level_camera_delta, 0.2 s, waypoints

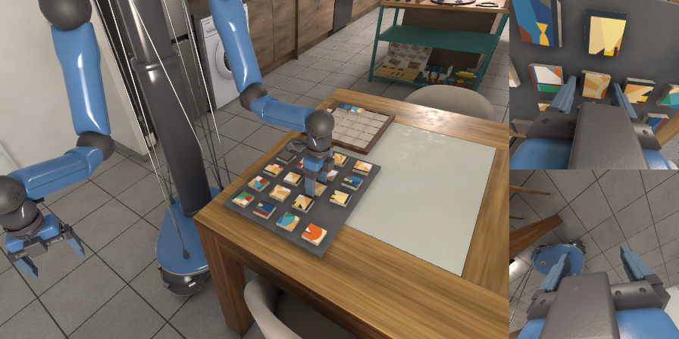R -522 597 421, 0 100 0, -87 0 -49, 94. L 143 662 705, 1 100 0, -62 0 -78, 66. Base. Camera 1452, -5 64 77, 100 8 0

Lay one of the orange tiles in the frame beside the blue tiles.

R500500500 L501500500500500500470 B500500500
